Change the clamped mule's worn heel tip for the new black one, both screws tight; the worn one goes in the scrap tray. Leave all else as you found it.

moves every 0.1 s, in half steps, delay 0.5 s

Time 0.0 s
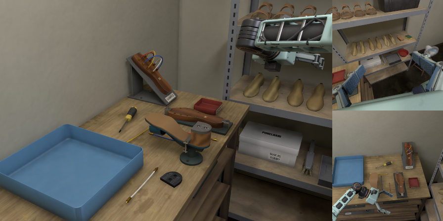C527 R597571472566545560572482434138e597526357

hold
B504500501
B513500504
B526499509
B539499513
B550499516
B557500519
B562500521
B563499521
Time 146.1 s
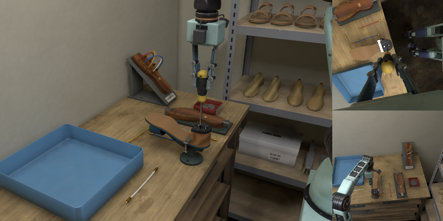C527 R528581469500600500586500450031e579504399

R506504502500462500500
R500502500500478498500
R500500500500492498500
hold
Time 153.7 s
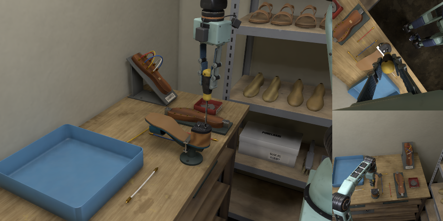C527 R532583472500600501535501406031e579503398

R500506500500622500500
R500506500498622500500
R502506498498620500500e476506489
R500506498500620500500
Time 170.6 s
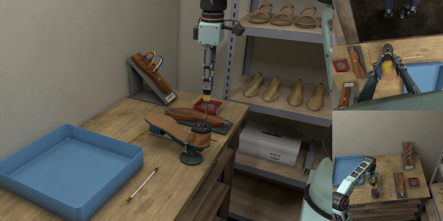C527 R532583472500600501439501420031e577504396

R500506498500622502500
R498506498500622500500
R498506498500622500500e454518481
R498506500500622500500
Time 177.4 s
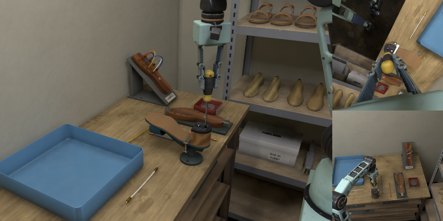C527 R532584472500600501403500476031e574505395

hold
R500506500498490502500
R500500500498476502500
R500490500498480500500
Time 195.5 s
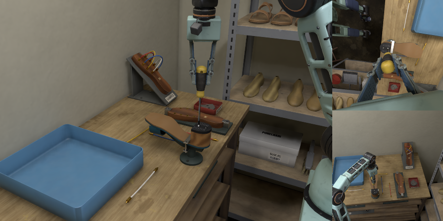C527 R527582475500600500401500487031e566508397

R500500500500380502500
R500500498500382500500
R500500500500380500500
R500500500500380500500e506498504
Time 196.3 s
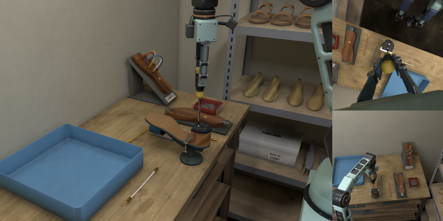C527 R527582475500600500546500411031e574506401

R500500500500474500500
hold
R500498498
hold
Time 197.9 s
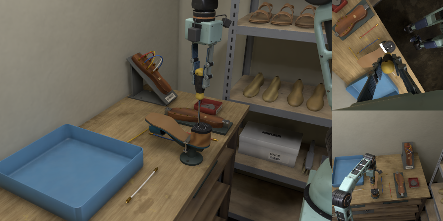C527 R527583475499600500552501414031e574505401

R498506500500622500500
R498506498500620500500
R498506498500622500500
R500506500500622500500e468510485
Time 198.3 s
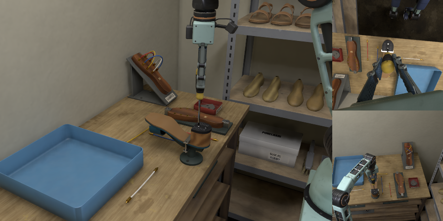C527 R527583475500600500465500406031e572506399

R498506500500622500500
R498506500500620500500
R498506498500620500500e458520481
R498506498500622500500
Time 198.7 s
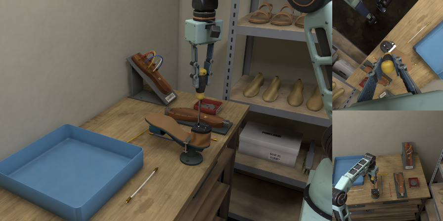C527 R527583475500600500405500469031e567508397

R498506498500622498500
R498506500500622498500
R500506500500622500500e446534483
R500504498502620498500
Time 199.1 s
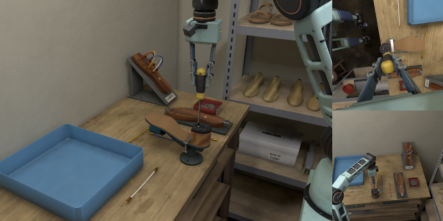C527 R527583475500600500416500554031e559511394

R498504498502614498500
R498504500500572498500
hold
R500504500500506500500
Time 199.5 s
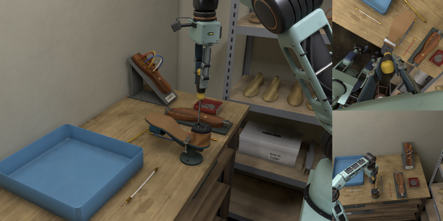C527 R527583475499600499491501600031e550516391

hold
hold
R498496500
R498490502500492498500
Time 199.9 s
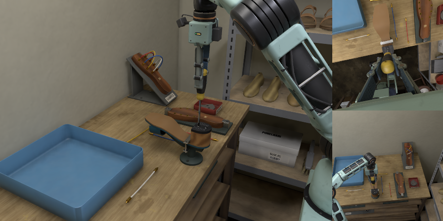C527 R527584475499600500543501590031e543521389

R500490500500450500500
R502496500498404500500
R502498500498384500500e546468511
R498498502500382502500
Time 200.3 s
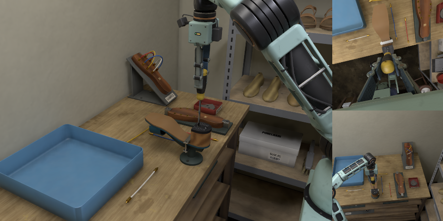C527 R527583475500600500543500590031e543521389

R498500500500380502500
R502500500500380500500
R500500500500380500500e538480515
R500500500498382500500
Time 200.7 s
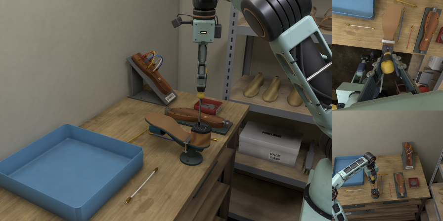C527 R527582475500600500487500599031e550516391

R500500500498382500500
R500500500500380500500
R500500500500382500500
R500500500500380500500e520492510
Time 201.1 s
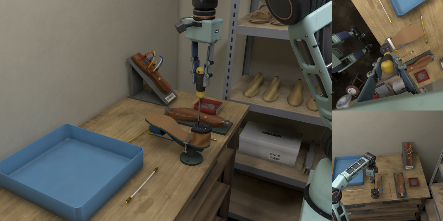C527 R527582475500600500414500551031e560510394

R500500500498382500500
R500500498498382500500
R500500500498380500500
R500500500500380500500
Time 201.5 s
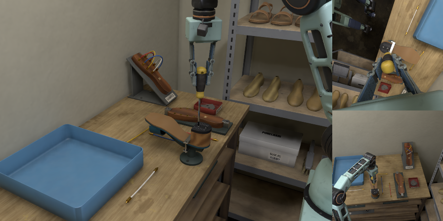C527 R527582475500600500411500454031e567507397

R500500500500380500500
R500500500500380500500
R498500500498380500500e506500506
R500500500498380500500
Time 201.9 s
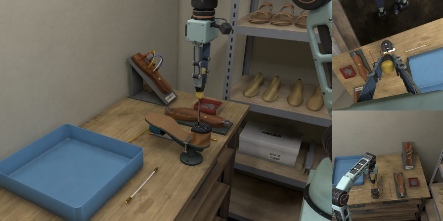C527 R527582475500600500480500402031e571506400

R500502500500382500500
R500500500500390500500
R500500500500430500500
R500500500500474500500
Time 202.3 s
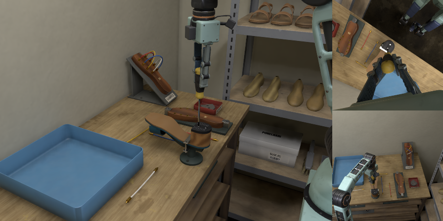C527 R527582475500600500555500417031e574505402

hold
hold
R500504500
R500510500500508500500
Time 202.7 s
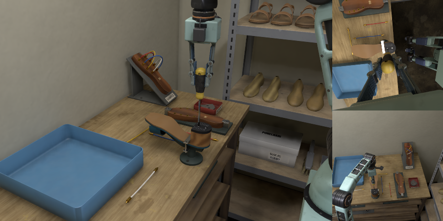C527 R527583475500600500597500477031e576505403

R502508500500550500500
R500506500500596500500
R500506500500616500500e482504492
R500506500500620500500
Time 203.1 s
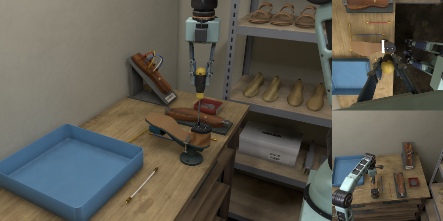C527 R527583475500600500597500477031e576505403

R500506500500620498500
R500506500500622500500
R500506500500622500500
R500506500500620500500
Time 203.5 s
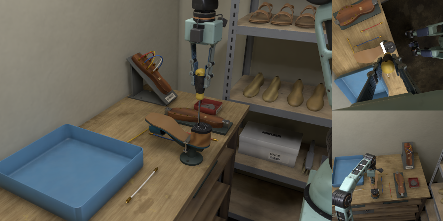C527 R527583475499600500561500421031e575505402

R498506500500622500500e476506487
R498506500500622500500
R498506498500622498500
R500506498500622500500
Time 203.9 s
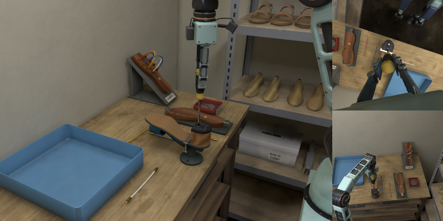C527 R527584475500600500476500403031e572506400

R500506498500624500500e470512485
R500506500500620500500
R498506500500620498500
R498506500500622498500e458518483
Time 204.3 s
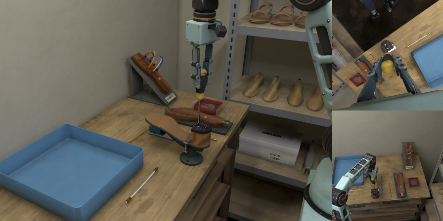C527 R527584475500600500409500458031e568507398

R498506498500620500500
R498506498502622498500e452526479
R498506498502622498500
R498506500500622498500
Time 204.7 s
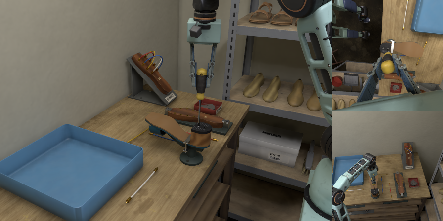C527 R527584475500600500406500535031e562510395

R500504500500622500500e444540487
R500500500500614498500
R498494498502572498500
R498486498500520498500
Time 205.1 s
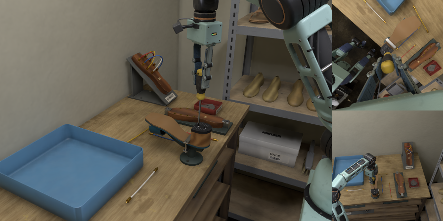C527 R527584475500600500479500598031e553514391

R500488500500454500500
R502496502500404500500
R502500500500384500500
R500500500498382500500e546468513
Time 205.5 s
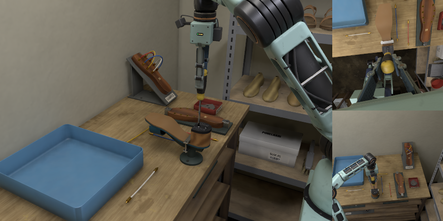C527 R527584475500600500542500591031e544521389

R500500500498382500500
R500500500498382502500
R502500500500380502500e540480515
R500500500500380500500
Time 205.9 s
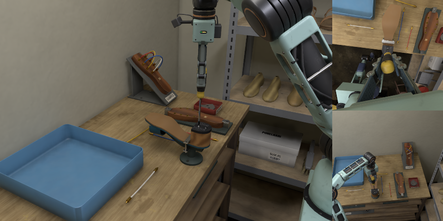C527 R527582475500600500475500597031e551516390

R498500500500380500500
R500500502498382500500
R502500500498382500500
R500500500500380500500
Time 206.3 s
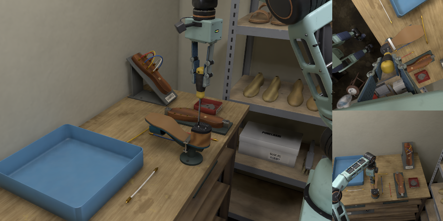C527 R527582475500600500414500552031e560510394

R500500500500382500500e518494508
R500500500498382500500
R498500500498380500500
R500500500500380500500
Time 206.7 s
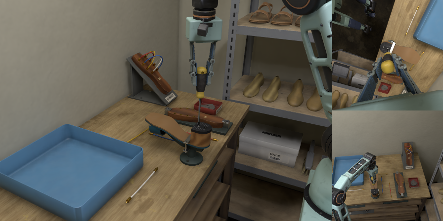C527 R527582475500600500411500454031e567507397

R500500500500380502500
R500500500498382500500
R500500500498380500500e506500506
R500500500500380500500
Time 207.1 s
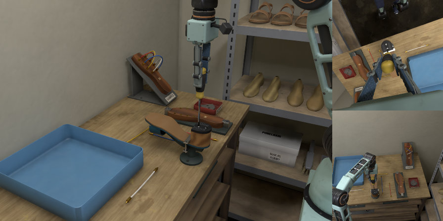C527 R527582475500600500480500402031e571506400

R500500500500380500500
R500500500500388500500
R498500500500430500500
R500500500
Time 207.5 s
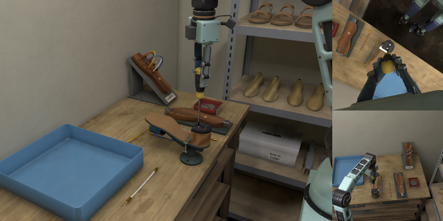C527 R527583475500600499555499416031e574506402

hold
hold
R500506500
R500512500500506500500
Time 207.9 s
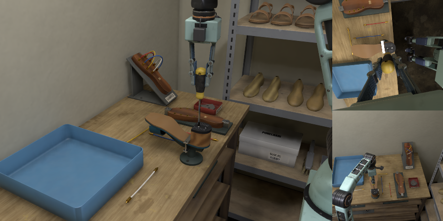C527 R527583475500600500597500476031e576505403

R500510500500538500500
R500506500500574500500
R500508500500594500500
R500508500500596500500e484504492
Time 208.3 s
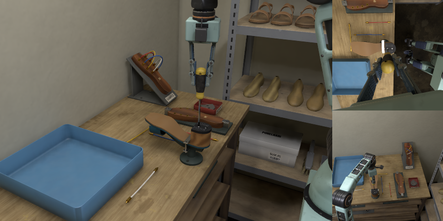C527 R527583475500600500597500477031e576505403

R500508500500596500500
R498508500500598498500
R498508500500598500500
R500508500500598500500
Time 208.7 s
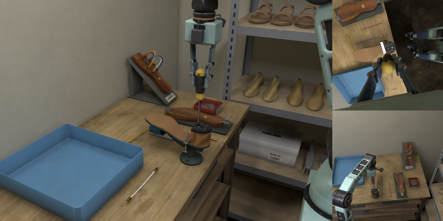C527 R527584475500600500571500430030e576505402

R500508500500598500500
R498508500500592500500
R498508500500574500500
R498508500500552500500e484504492
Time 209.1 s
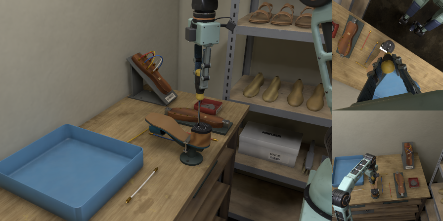C527 R527584475500600500517500401030e573506401

R500508500500544500500
R498508498500542500500
R498508500500540500500
R498508500500540500500
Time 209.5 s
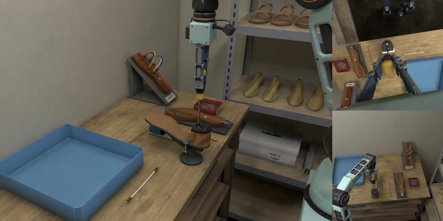C527 R527584475500600500450500414030e571506400

R498508500500540500500
R498508500500540500500
R500508500500542500500
R500508500500542500500
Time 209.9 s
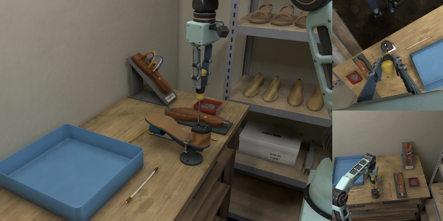C527 R527584475500600500426500432030e569507398

R498508500500540500500
R498508500500540500500
R498508500500542500500
R500508500500540500500
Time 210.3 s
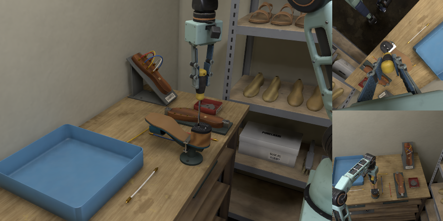C527 R527584475500600500410500457030e568507397

R498508500500526500500
hold
hold
hold
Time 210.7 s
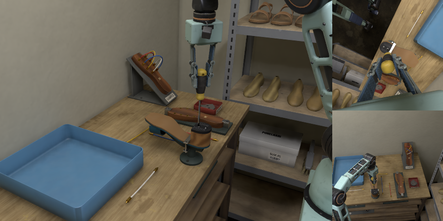C527 R527584475500600500402500481030e566508397

R500508500498516500500
R500508500500528500500e486506494
R500508500500534500500
R498508500500532500500
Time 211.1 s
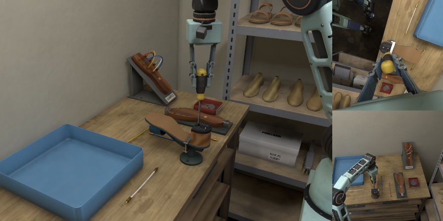C527 R527584475500600500400500491030e566508396

R498508500500522500500
hold
hold
hold
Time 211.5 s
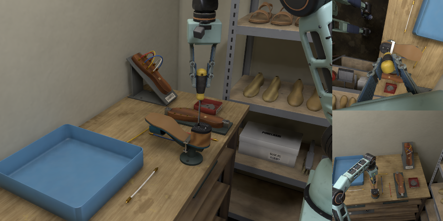C527 R527584475500600500400500508030e564509395

R500504502498488500500
R500500502498474500500
R500488500500480500500
R500478498500492500500
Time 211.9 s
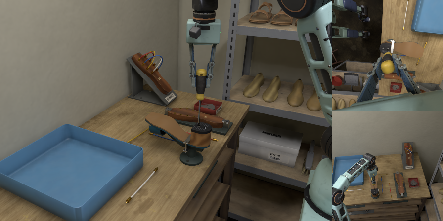C527 R527584475500600500401500513030e563509395

R500480500
R498490502
R484496502500502500500
R468496503500506500500
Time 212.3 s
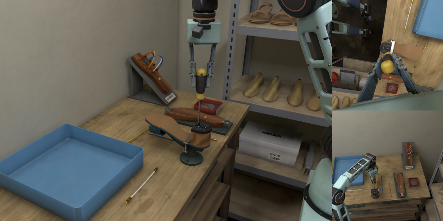C527 R527582475500600500400500500030e565509396

R442494509500510500500
R420492512500514500500
R408492512500516500500
R406492512502516502500
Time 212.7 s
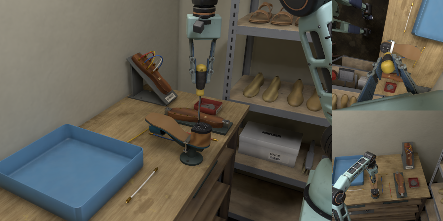C527 R525580475500600500400500501030e564509396

R408492514502516502500
R416492512500516502500
R438494509500512502500
R462496505500506502500
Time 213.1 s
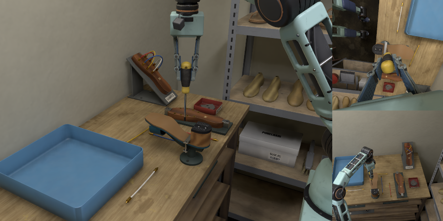C527 R507578477501600499401501512030e552516401

R484496502
hold
R500500500
hold
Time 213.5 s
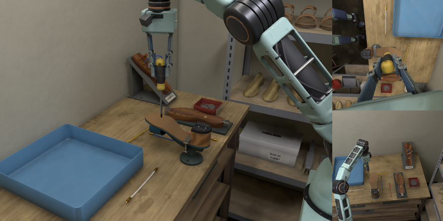C527 R491577479501600500402501521030e542526410

hold
B504496500
B511489500
B519481501
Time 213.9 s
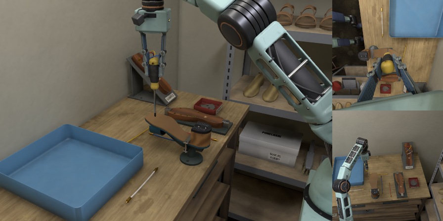C527 R490577479500600500402500522030e542527412

B526474501
B530470501
B532469500
B531470500
B528473501
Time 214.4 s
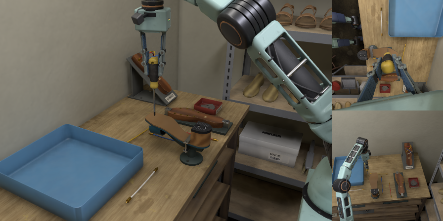C527 R489576485500600500402500522030e540527417

B522477501
B515484500
B508492500
hold
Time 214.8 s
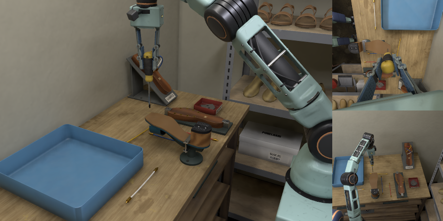C527 R483577501500600500402500521030e534527435

hold
hold
hold
hold
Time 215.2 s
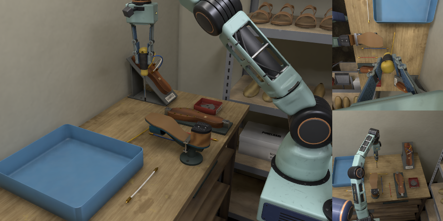C527 R480577513500600499402500521030e531528445

R498502500
R490516502
R476534503
R460558507
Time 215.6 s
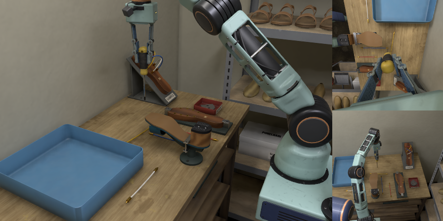C527 R480577512500600500402500521030e531527445

R446576511
R440586513
R440586513
R440586511502502502500
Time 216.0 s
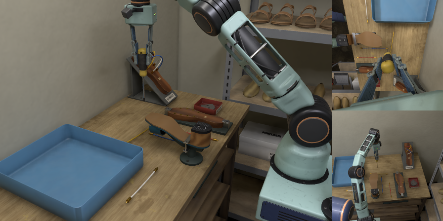C527 R477580513500600499402500521030e530529446

R442584511502502502507
R452574507
R466562507
R482542504
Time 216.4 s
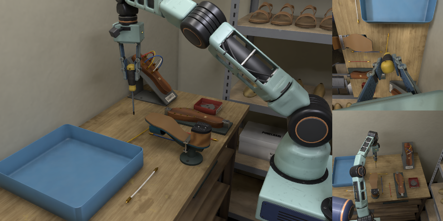C527 R465598515501600499402501521030e522540451

R492526502
R498514500
R500510498
hold
